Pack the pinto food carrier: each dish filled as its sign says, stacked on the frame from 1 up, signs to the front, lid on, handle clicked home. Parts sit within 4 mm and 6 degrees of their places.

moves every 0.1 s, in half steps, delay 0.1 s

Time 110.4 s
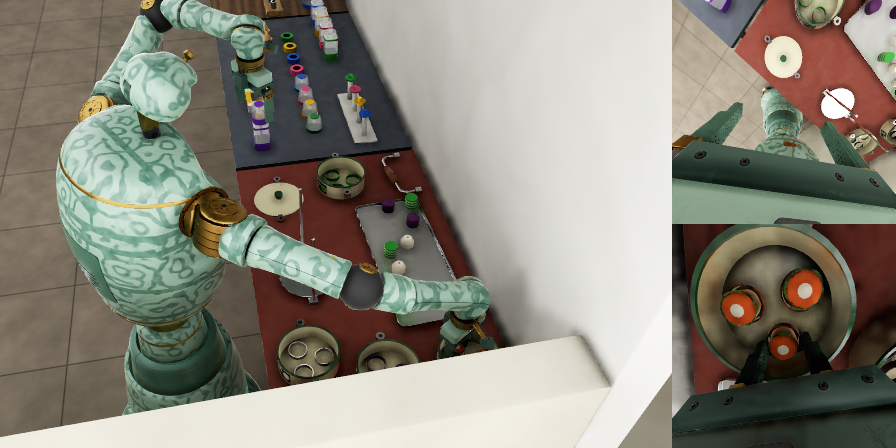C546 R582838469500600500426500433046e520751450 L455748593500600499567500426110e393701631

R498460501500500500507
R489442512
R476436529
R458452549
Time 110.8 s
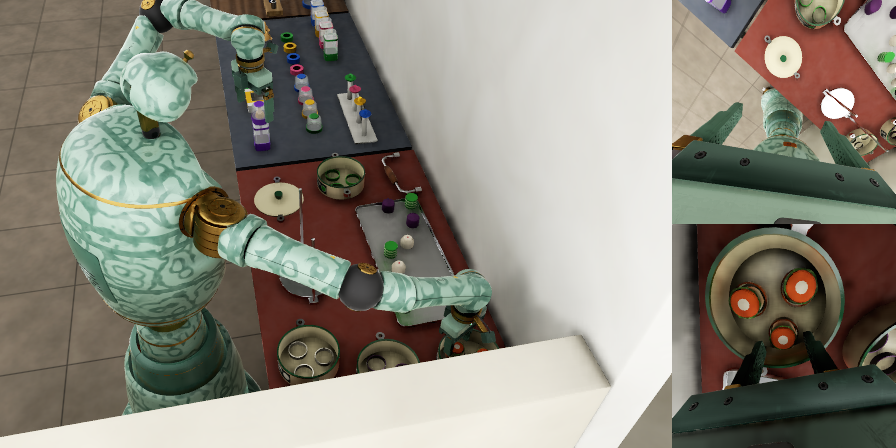C546 R581831470500600500426500433053e519747446 L455748593500600499567500426110e393701631

R446478564
R442498574e501488498
R439506575
R439510575
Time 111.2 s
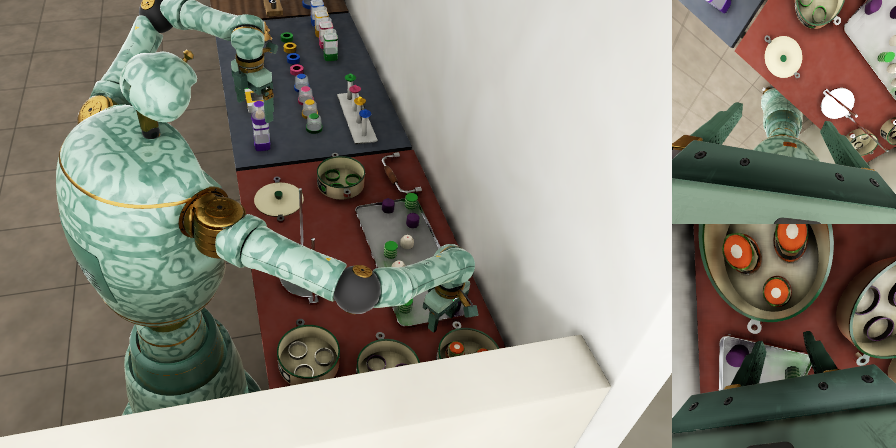C546 R571825483501600500426500433053e517743442 L455748593500600499567500426110e393701631

R440514571
R446516564500500500500
R454514556
R467510541
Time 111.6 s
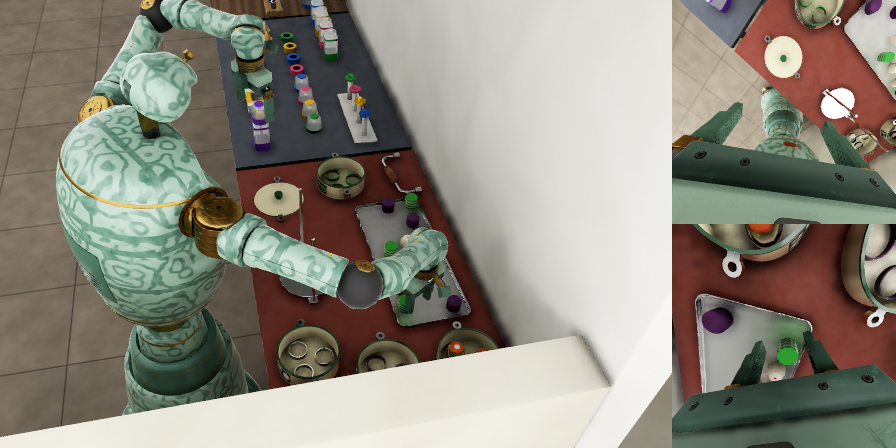C546 R559828499501600500425500433053e519743445 L455748593500600499567500426110e393701631

R479506524
R491502512
hold
hold
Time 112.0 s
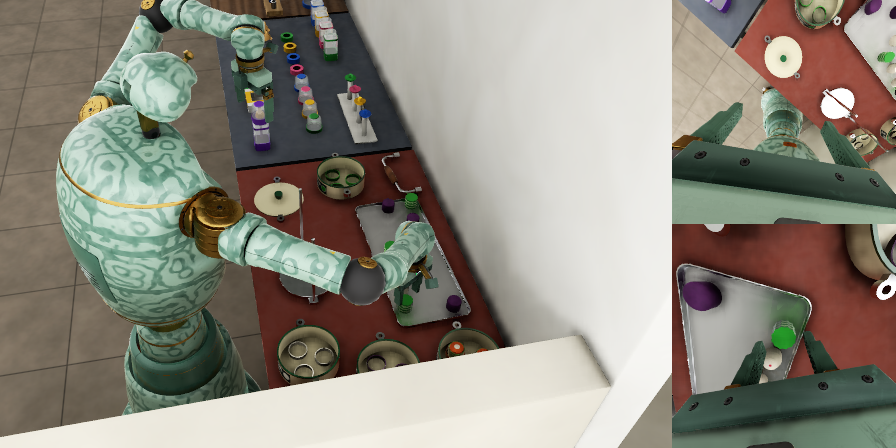C546 R554829505500600500426500433053e520744448 L455748593500600499567500426110e393701631

R499498498
hold
hold
hold
R500520500500500500497
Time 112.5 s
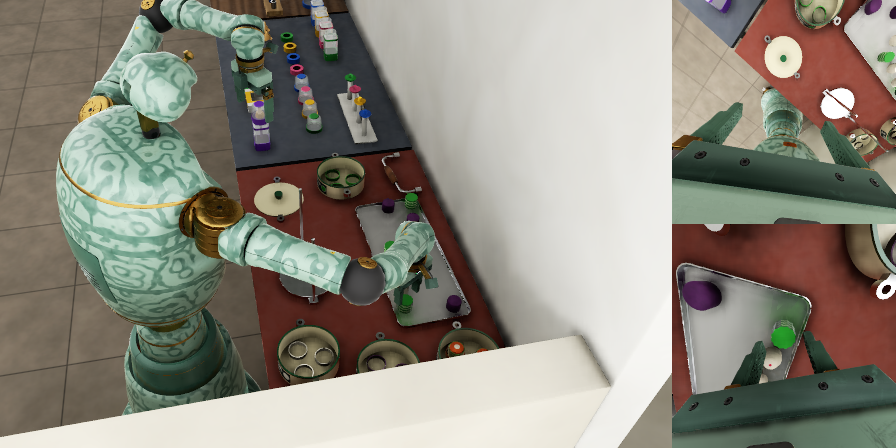C546 R554829505500600500426500433053e520744448 L455748593500600499567500426110e393701631

R499540502500498500496
R498542501
R498532501500500500497
R499518498
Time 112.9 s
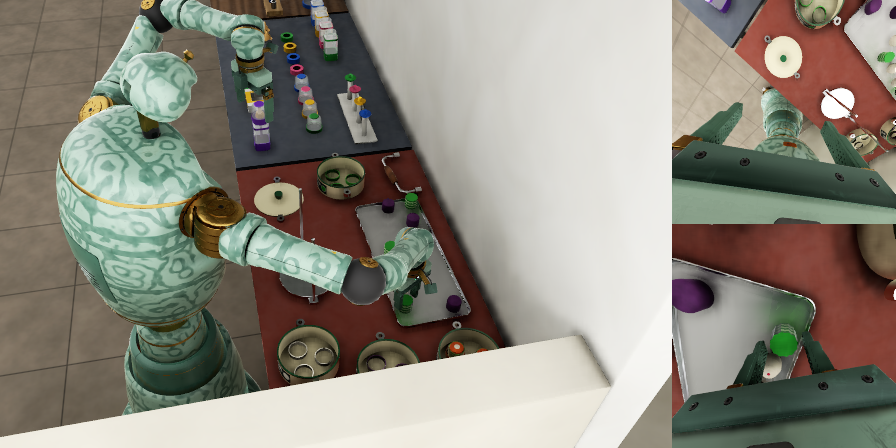C546 R554836505500600500426500433049e520747450 L455748593500600499567500426110e393701631

R498506499500500500497
R500498500
R500498500500500500497
hold
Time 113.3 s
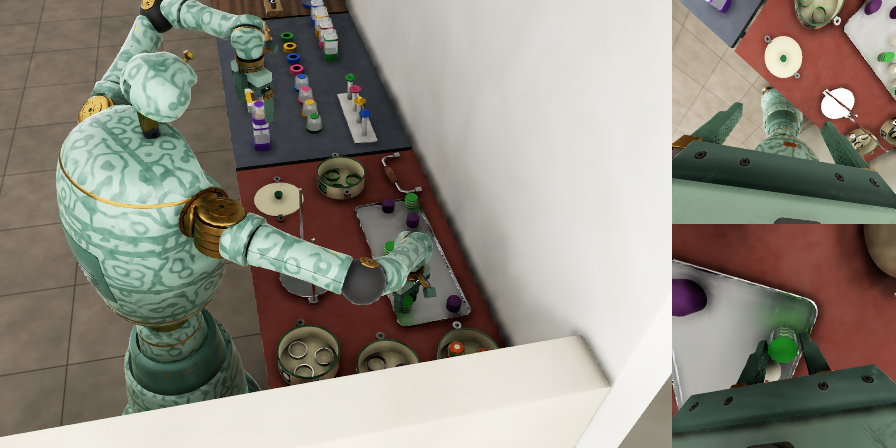C546 R554838505500600500426500433043e521748451 L455748593500600499567500426110e393701631

R500500500500500500497
hold
R500498500500500500497
hold
hold
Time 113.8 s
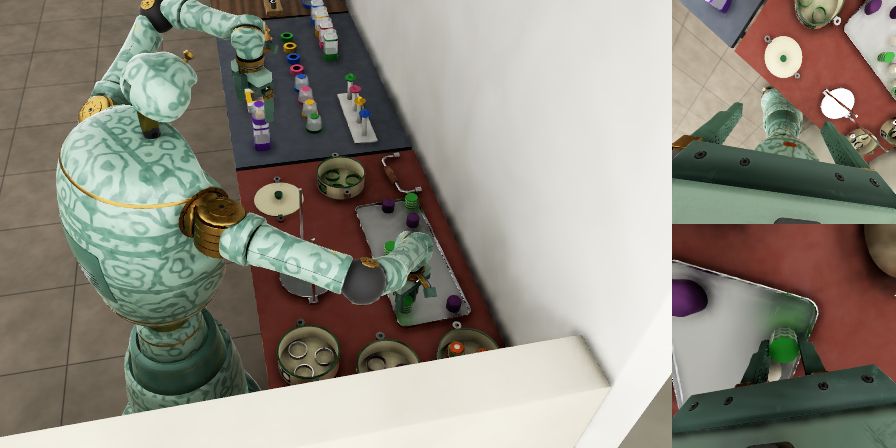C546 R554838505500600500426500433036e521748451 L455748593500600499567500426110e393701631

hold
R498474499
R498448499
R498424499
R498416499
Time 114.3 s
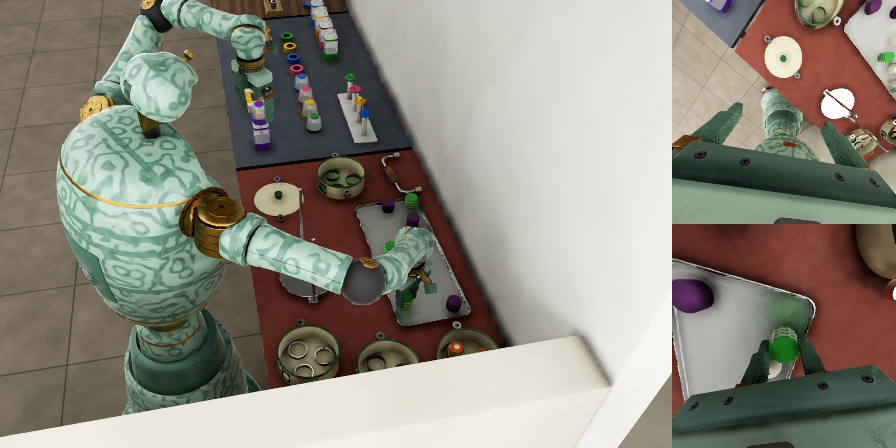C546 R554833505500600500426500433036e520746449 L455748593500600499567500426110e393701631

R498432499
R498456499
R500478500
hold
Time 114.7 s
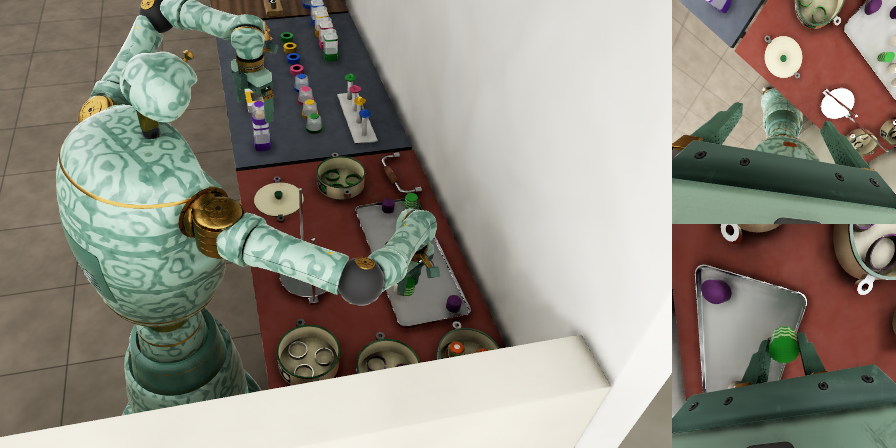C546 R554819505500600500426500433036e519741445 L455748593500600499567500426110e393701631

hold
hold
B500500503
B499498510
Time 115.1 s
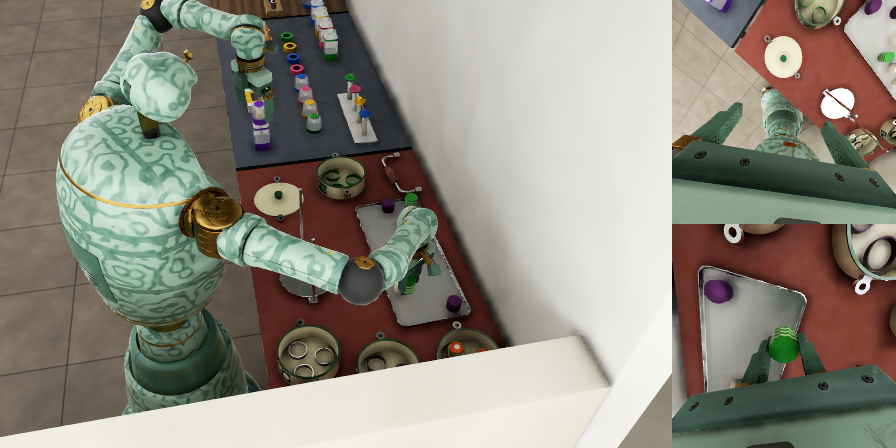C546 R554818505500600500426500433036e519741445 L455748593500600499567500426110e393701631

B499496521
B498494533
B497492544
B497491554
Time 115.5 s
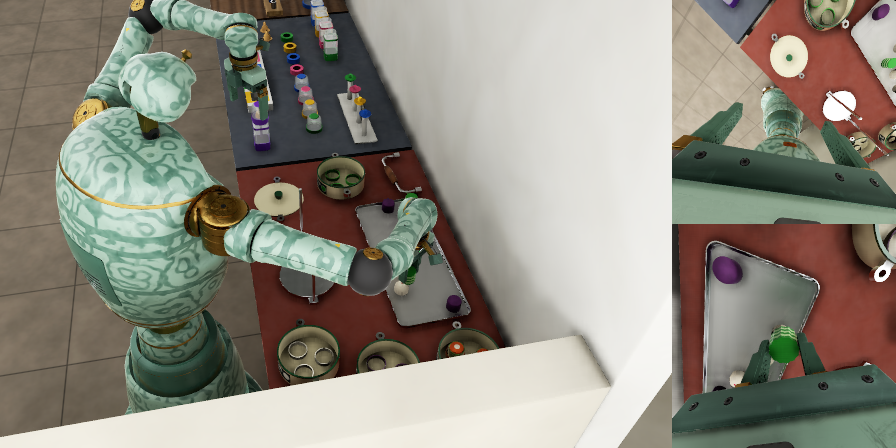C546 R555818515500600500431500428036e523741451 L449748596500600499572500431110e387701630

B497489562
B496488569
B496487574
R499498498 B496486577
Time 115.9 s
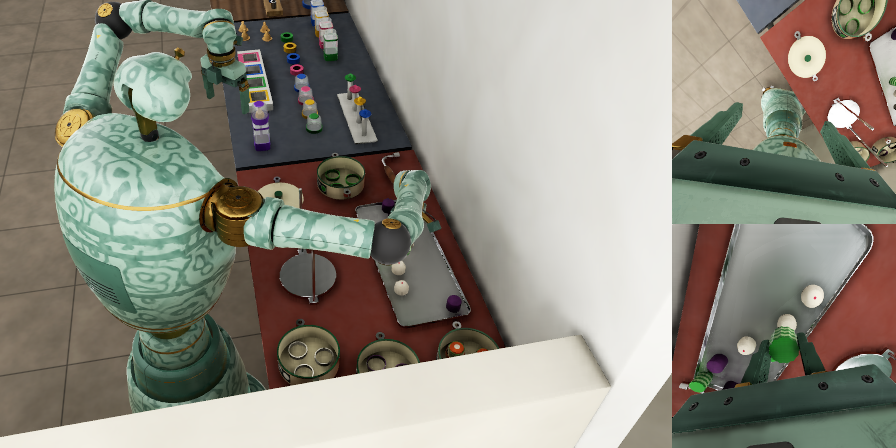C546 R553818541500600500446500416036e534741471 L434748600500600499584500446110e367701622

B496486579
B496486579
B496486577
B496487573
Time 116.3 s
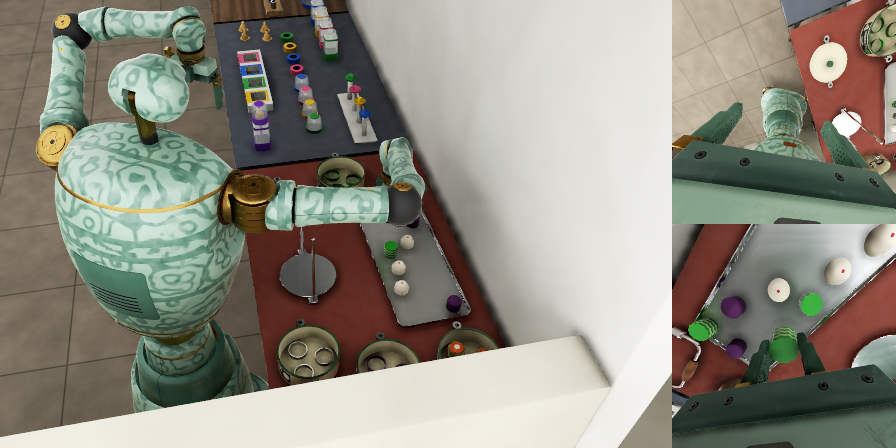C546 R545818572500600500467500406036e542741499 L415748602500600499594500467110e345701607

B497488568
B497489561
B497491553
B497493543
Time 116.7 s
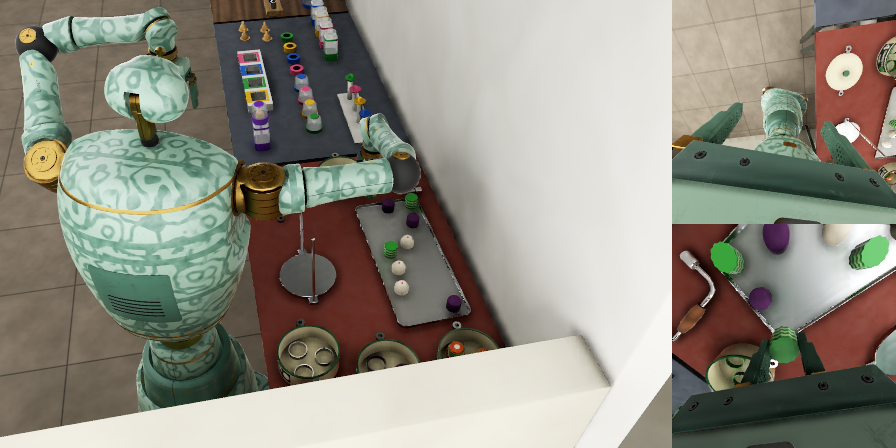C546 R532818596500600500486500401036e544741525 L400748600500600499599500486110e329701590

B498494533
B499496522
B500498510
hold
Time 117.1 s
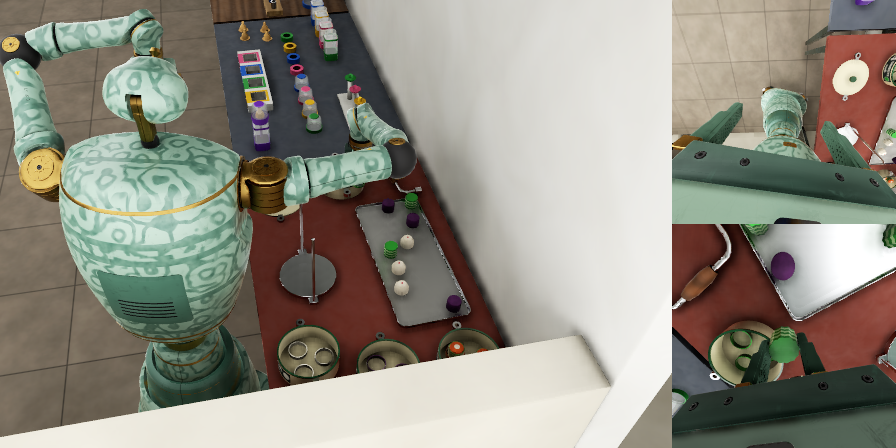C546 R525818605500600500495500400036e543741538 L393748597500600499600500495110e322701581

hold
hold
hold
R490502514500508500500
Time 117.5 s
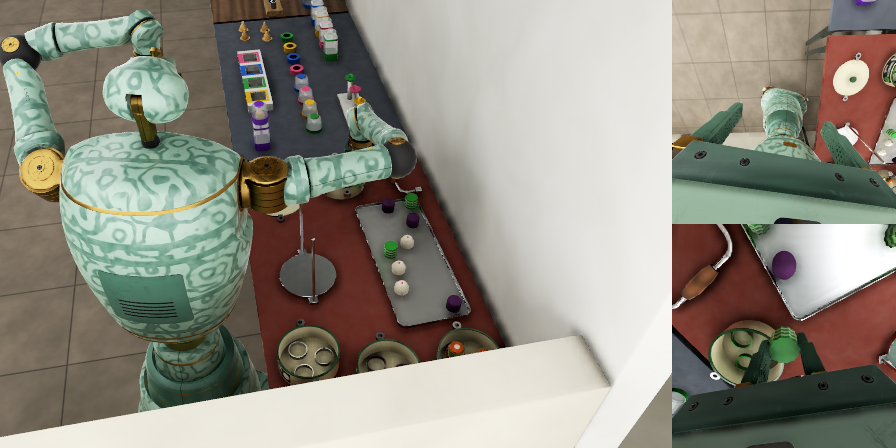C546 R525818605500600500495500400036e543741538 L393748597500600499600500495110e322701580

R480504530500518500500
R471506540500528500500
R468508545500534500500
R469508546500536500500
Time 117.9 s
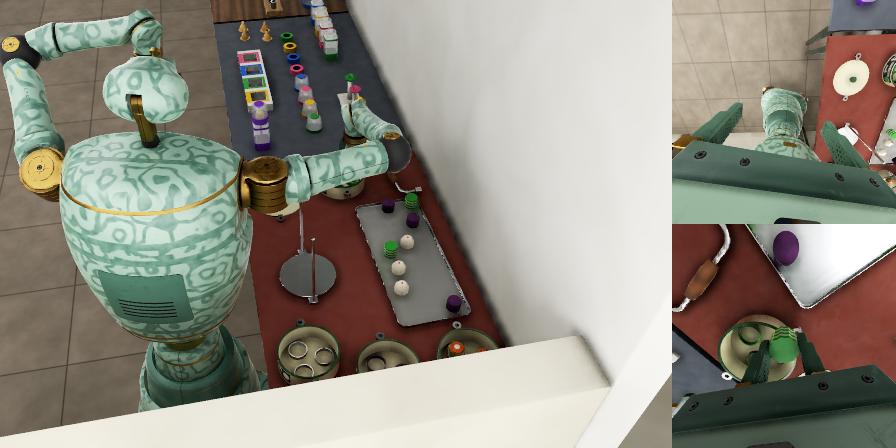C546 R521820612500600499480499402036e541742544 L393748598500600499600500495110e322701580

R472506542500536500500
R473506540502536499500
R471506540502536499500
R470506542500538500500
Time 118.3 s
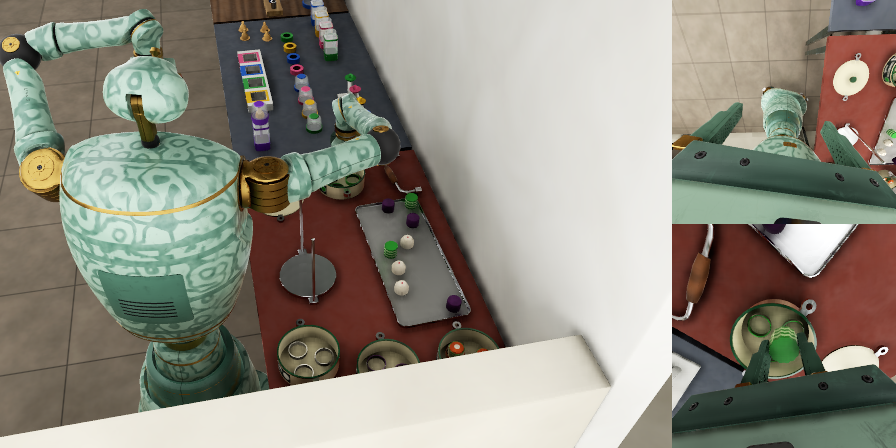C546 R515821622500600500454500411036e535744554 L393748598500600499600500495110e322701580

R470506542500536500500
R470506544502534501500
R470506544502532501500
R476506535500524500500
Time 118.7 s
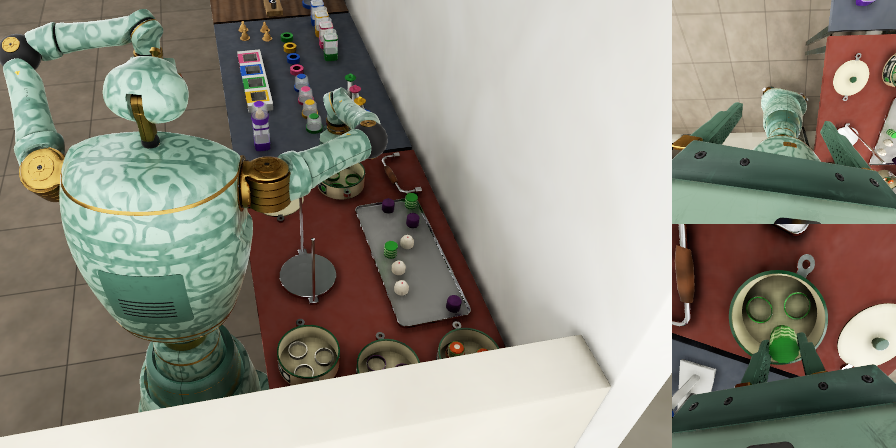C546 R508823631500600500432500427036e528746563 L393748598500600499600500495110e322701580

R484504523501514498500
R491500512
hold
R500498500502500501500
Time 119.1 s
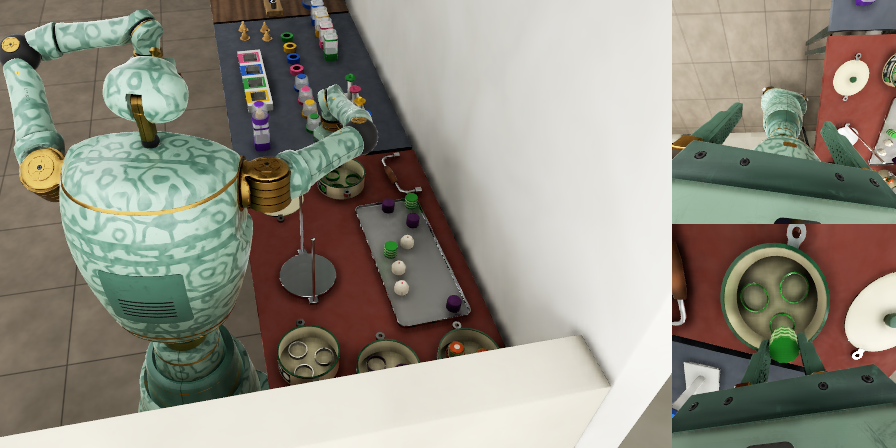C546 R505824635500600500426500433036e523748568 L393748598500600499600500495110e322701580

hold
R501498498
hold
hold
hold
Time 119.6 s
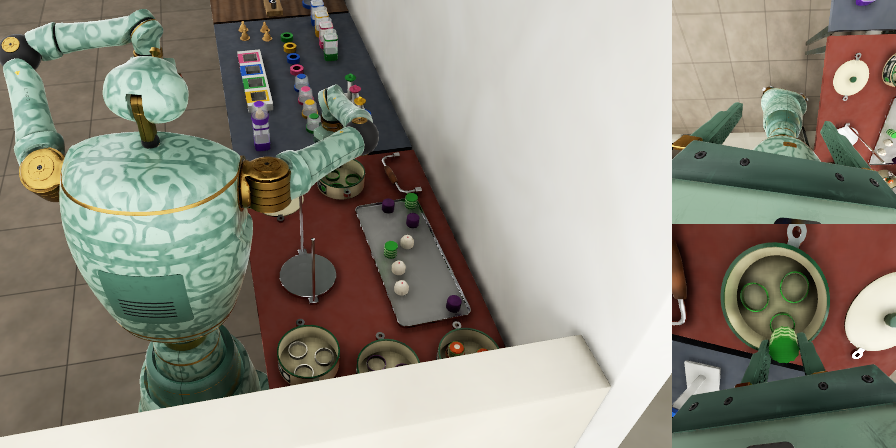C546 R505824635500600500426500433036e523748568 L393748598500600499600500495110e322701580

R502512499
R504528499
R504540499
R502542501
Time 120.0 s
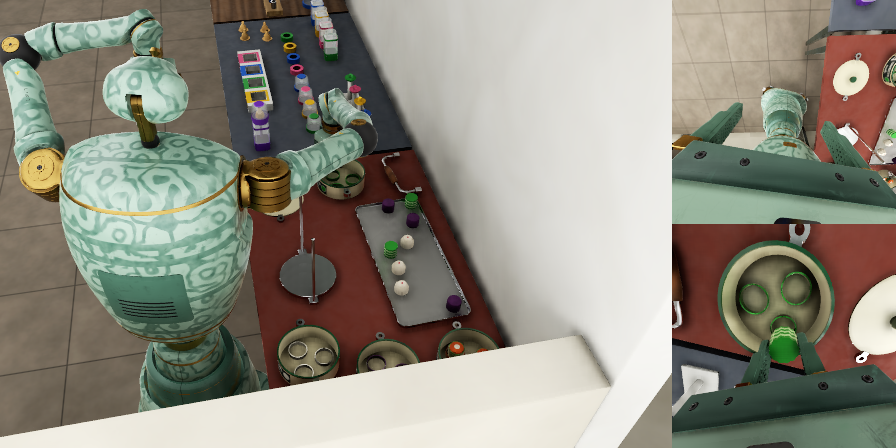C546 R506828635500600500426500433036e522749568 L393748598500600499600500495110e322701580

R500532500
R501518498
R501508498
hold
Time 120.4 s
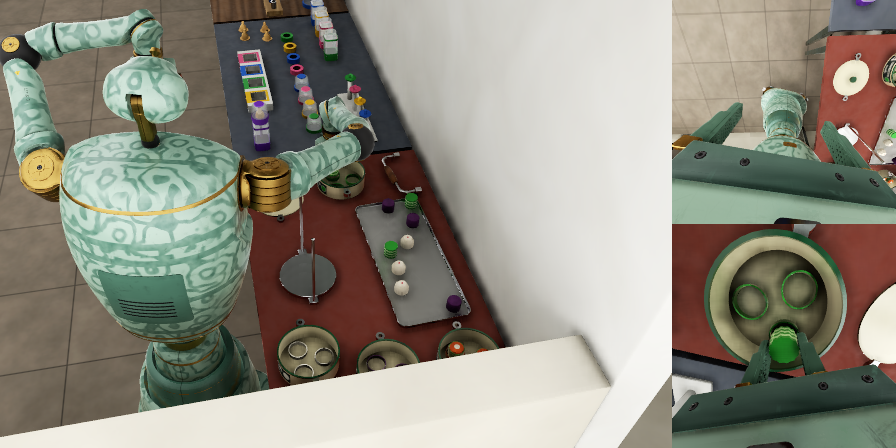C546 R506834635500600500426500433036e521753569 L393748598500600499600500495110e322701580

hold
hold
R500506500
R499514498
R499518498
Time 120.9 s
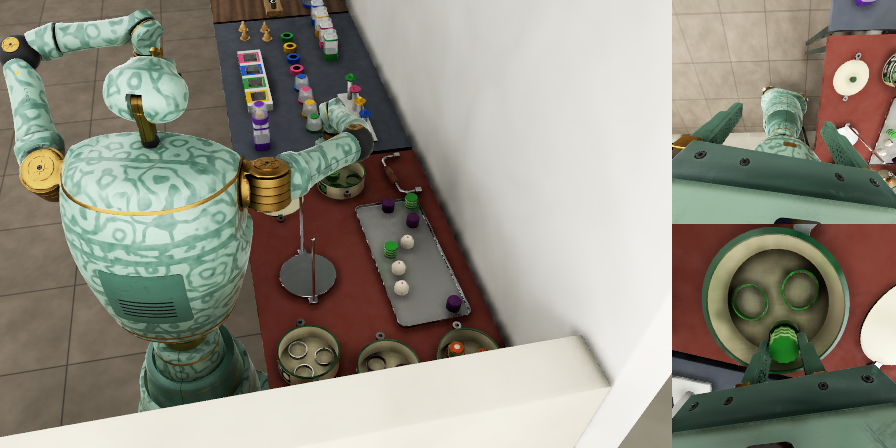C546 R506836635500600500426500433036e520754569 L393748597500600499600500495110e322701580

R500514500
hold
R500500500500500500510
hold
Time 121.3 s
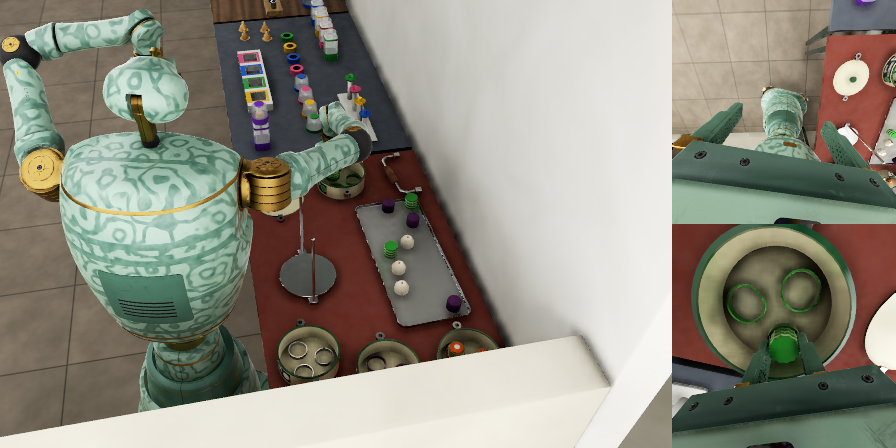C546 R506838635500600500426500433039e519756569 L393748598500600499600500495110e322701580

hold
hold
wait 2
R499476498
R503454495500500500507
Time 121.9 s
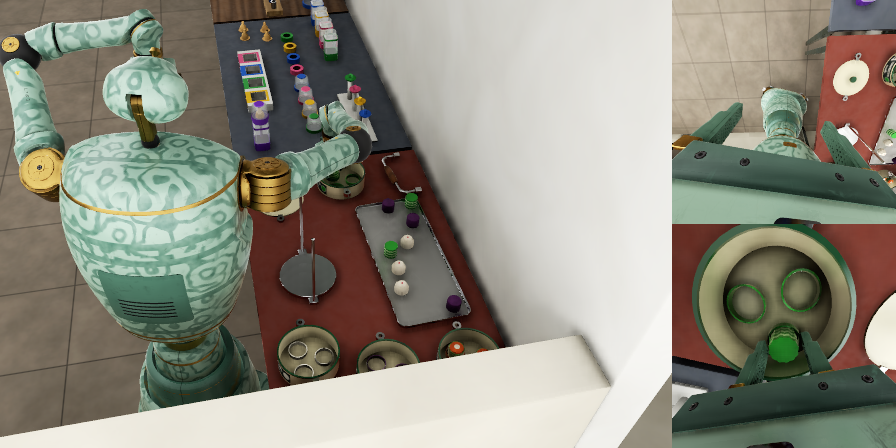C546 R506838635500600500426500433046e519755569 L393748598500600499600500495110e322701580

R527442484499500498500
R553444470495500497500
R577462458491500494500
R589486451488500491500
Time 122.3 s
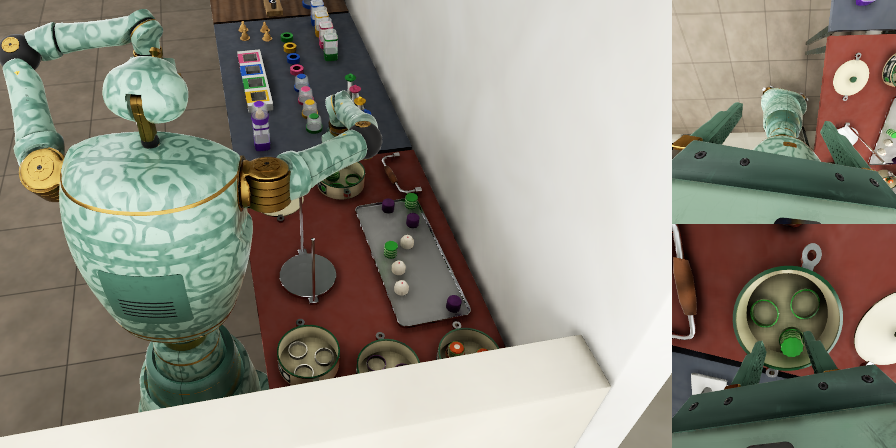C546 R514826631502600498426500433053e525749565 L393748598500600499600500495110e322701580

R597502447487500488500
R599506447485500488500
R599506447485500488500
R597506445485502486500
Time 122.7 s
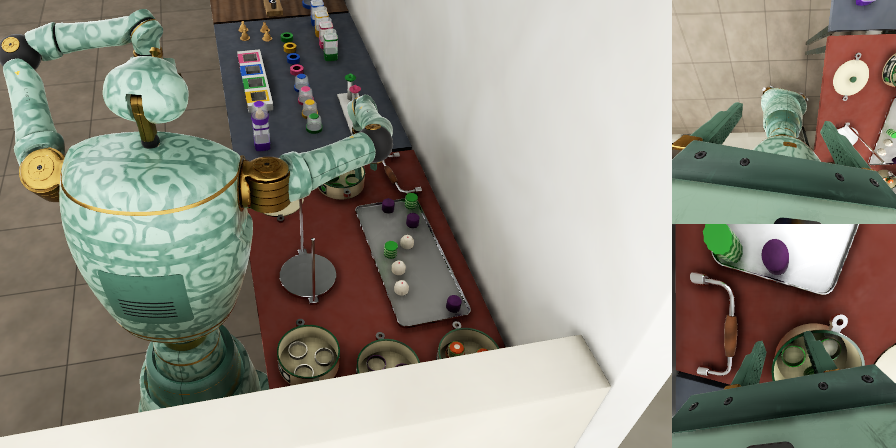C546 R535827620510599488426500433053e531746559 L393748598500600499600500495110e322701580

R597506445487500486500
R596506449487500488500
R591506451488500489500
R577506458492500492500
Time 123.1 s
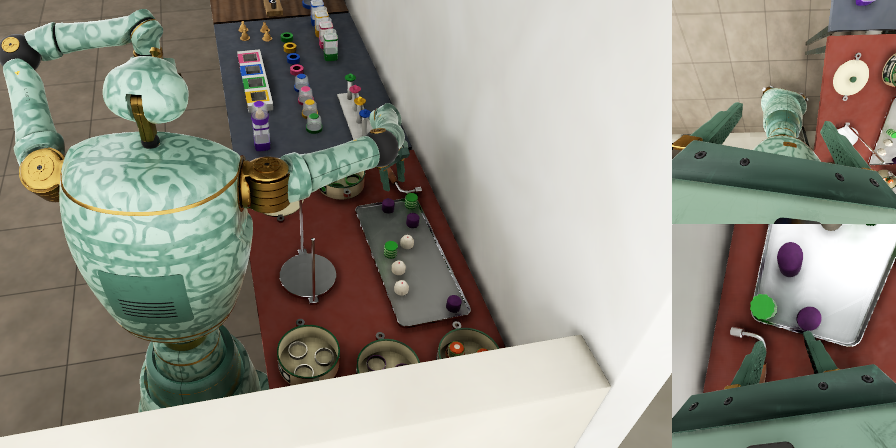C546 R556828609519596478426500433053e534746555 L393748597500600499600500495110e322701580

R556504469495500495500
R536500480497500497500
R517498492499500498500
hold
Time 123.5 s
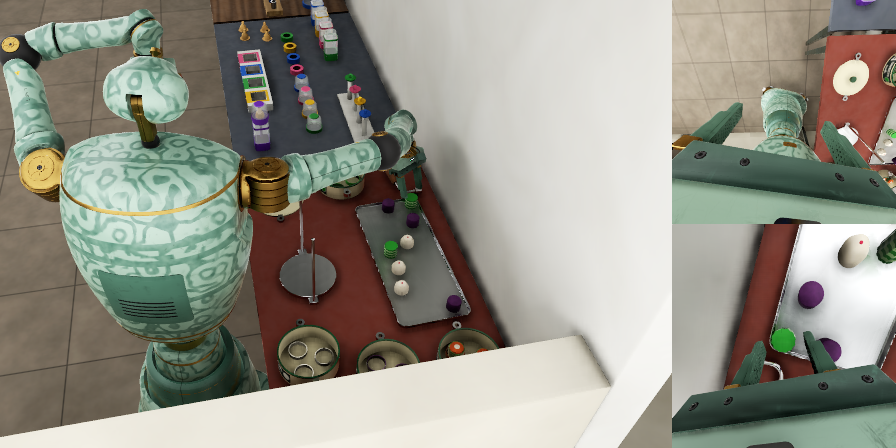C546 R566829603522594475426500433053e535747553 L393748597500600499600500495110e322701580

hold
hold
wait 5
R500520500500500500497
R500540500500500500496
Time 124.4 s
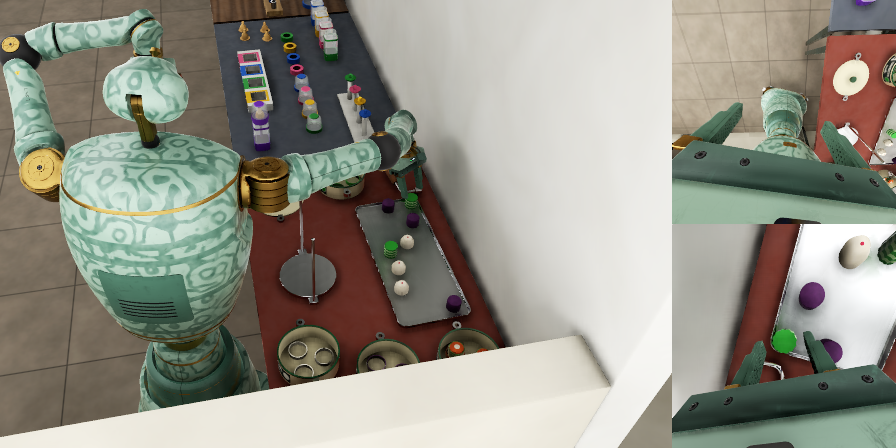C546 R566829603523594475426500433053e535747553 L393748598500600499600500495110e322701580

R500544500500500500497
R500532500
R500516500500500500497
R500504500
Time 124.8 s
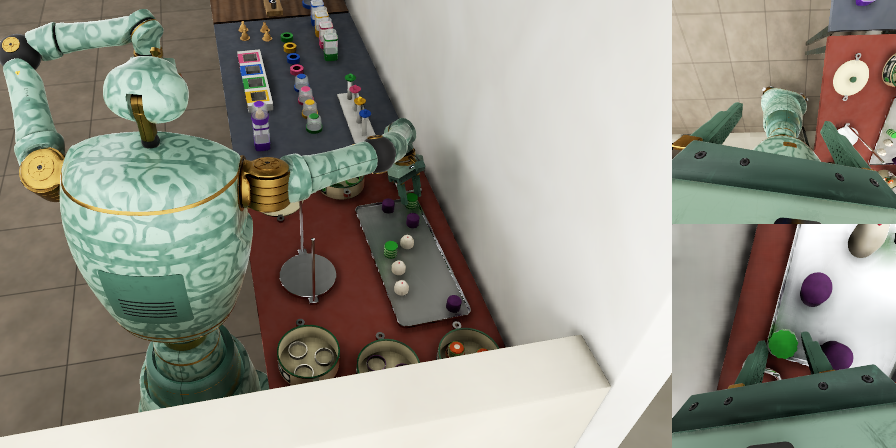C546 R567837603523594474426500433047e533752555 L393748598500600499600500495110e322701580

hold
R501500498501500498497
hold
R501498498500500500497
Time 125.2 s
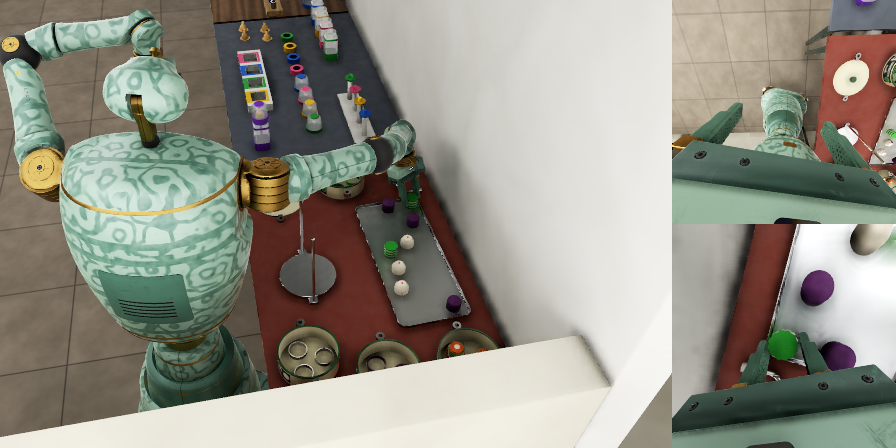C546 R566838603523594474426500433041e532753556 L393748598500600499600500495110e322701580

hold
R500498500500500500497
hold
hold
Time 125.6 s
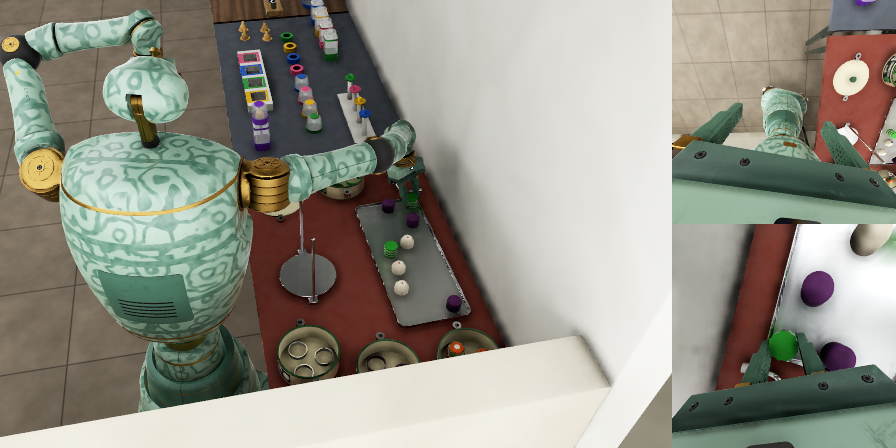C546 R567838603523594474426500433036e532753556 L393748598500600499600500495110e322701580

hold
R498476499
R496454501500498500500
R483438508500490500500
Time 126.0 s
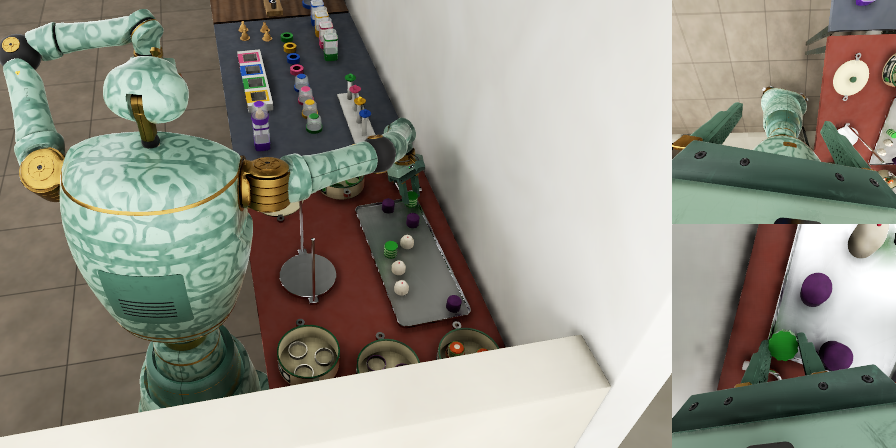C546 R566834603523594474426500433036e533752555 L393748598500600499600500495110e322701580

R466436518500482500500
R454448527500474500500
R449466530500466500500
R449480530500464500500
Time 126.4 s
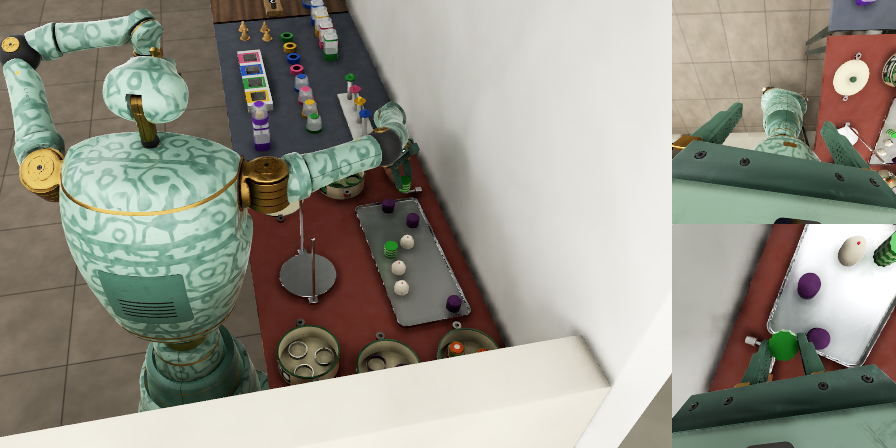C546 R559823608527594479437500422036e536744552 L393748597500600499600500495110e322701580

R453486531500464500500
R453490529500464500500
R453492529500464500500
R454496527500464500500
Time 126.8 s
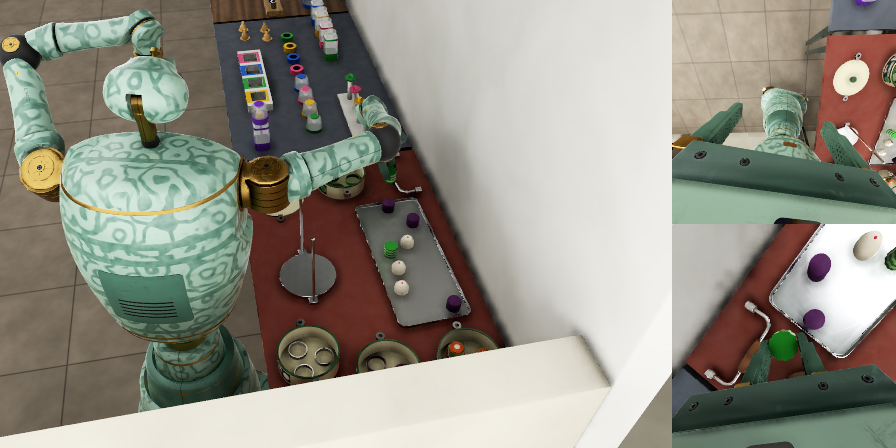C546 R549820615532594487461501408036e535741554 L393748598500600499600500495110e322701580

R454500527500464500500
R453502529499464502500
R453502529499464502500
R451504531500464500500
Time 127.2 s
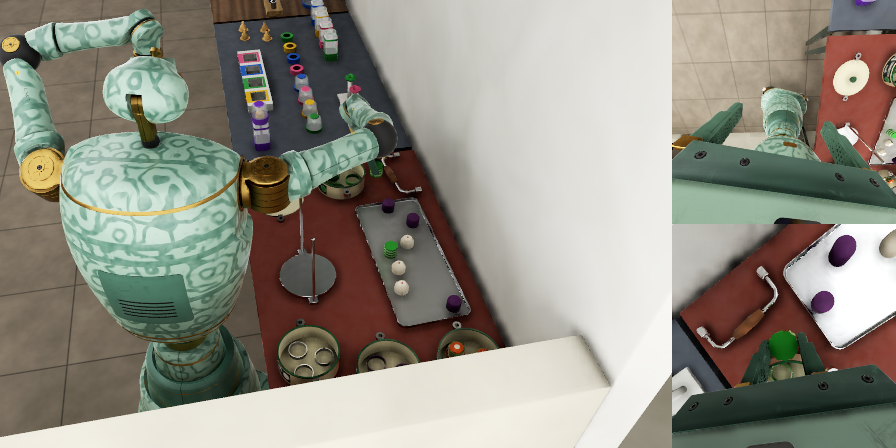C546 R539821621534594495487500401036e533741557 L393748598500600499600500495110e322701580

R446506531500464500500
R446508531500466500500
R449508530500470500500
R459506522502480501500
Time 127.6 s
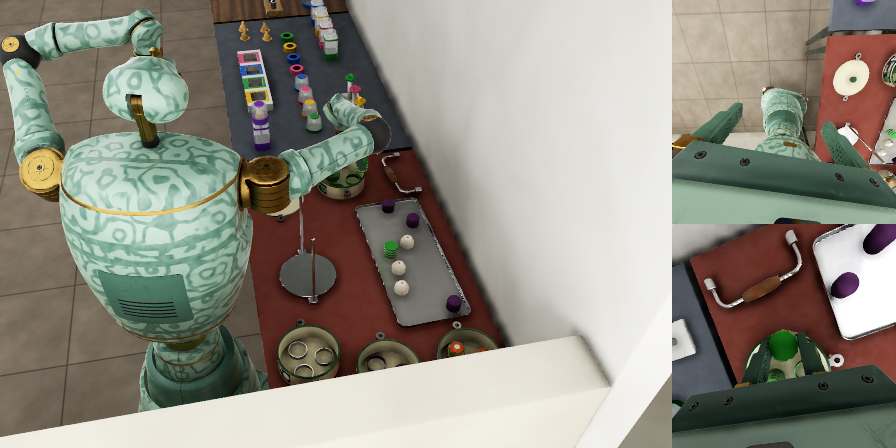C546 R527822628534594504513500401036e530741561 L393748598500600499600500495110e322701580

R474504514502488501500
R486502507
R496500501500498500500
R500498500
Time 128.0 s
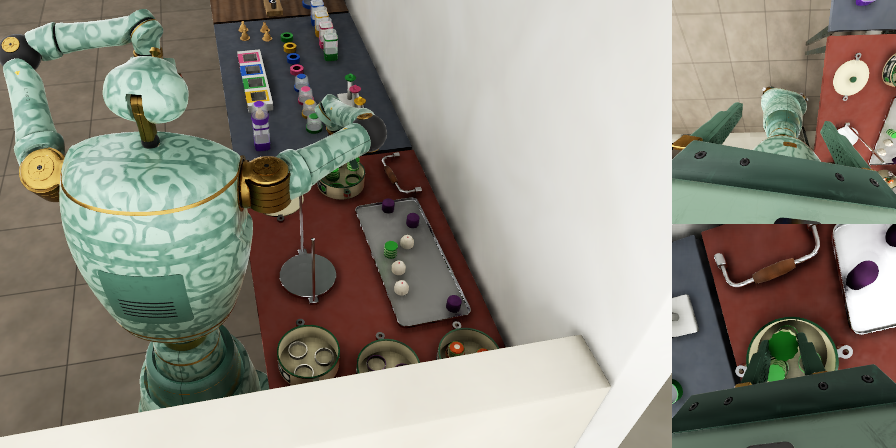C546 R522823631533594507521500402036e527742564 L393748598500600499600500495110e322701580

hold
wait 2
R501512498
R501526498
R501538498
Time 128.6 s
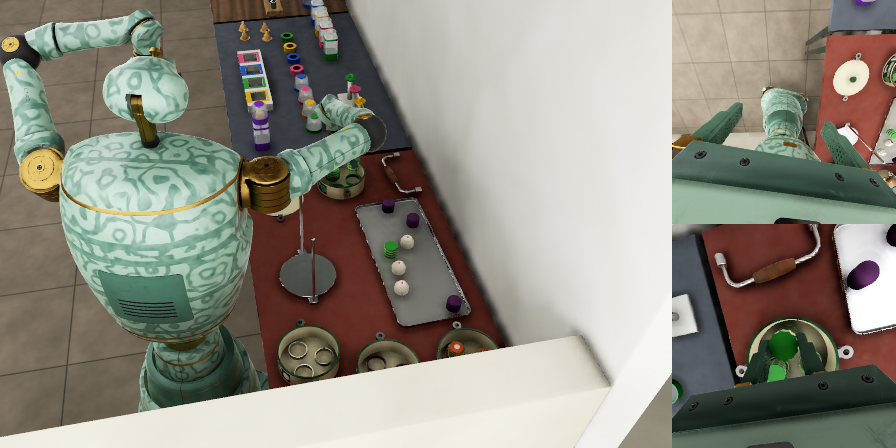C546 R522824631533594507521500402036e527743564 L393748598500600499600500495110e322701580

R501542498
R501532498
R501518498
R501508498
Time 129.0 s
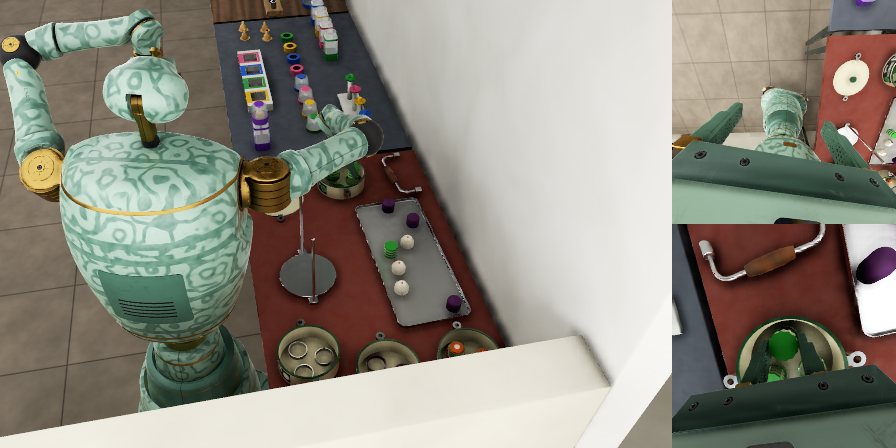C546 R522832631533594507521500402036e526747565 L393748598500600499600500495110e322701580

hold
hold
hold
R498506499
R498516499
